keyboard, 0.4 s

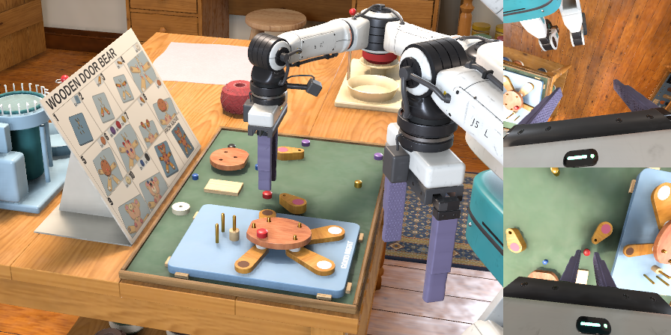R 37 753 1432, 0 100 -1, -25 -1 -97, 31. L 208 581 886, 0 100 0, 21 0 -98, 128. Camera 1601, 0 45 89, 100 -1 0

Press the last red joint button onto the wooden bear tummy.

R> f6 w1
